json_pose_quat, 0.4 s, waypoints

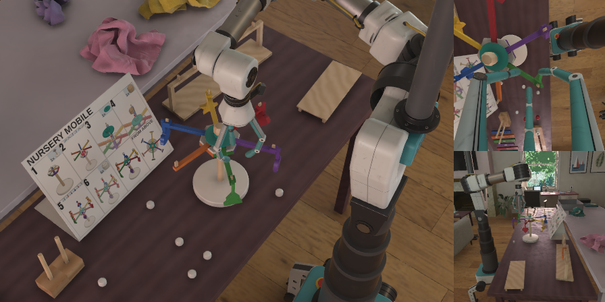R 363 39 285, 1 -2 -100, -72 69 -2, 47, tips 0 -30 199, 26 15 199, -26 15 199. Base. Camera -123 904 1574, 31 -52 -79, -86 -50 -1
{"arm": {"position": [0.363, 0.039, 0.285], "rotation": [0.003, -0.391, 0.921, -0.011], "gripper": 0.047, "thumb": [0.000, -0.030, 0.199], "index": [0.026, 0.015, 0.199], "middle": [-0.026, 0.015, 0.199]}, "base": [0.000, 0.000, 0.000]}

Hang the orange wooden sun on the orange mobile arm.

{"arm": {"position": [0.422, -0.120, 0.302], "rotation": [0.007, -0.460, 0.888, -0.015], "thumb": [0.000, -0.029, 0.199], "index": [0.026, 0.015, 0.200]}}
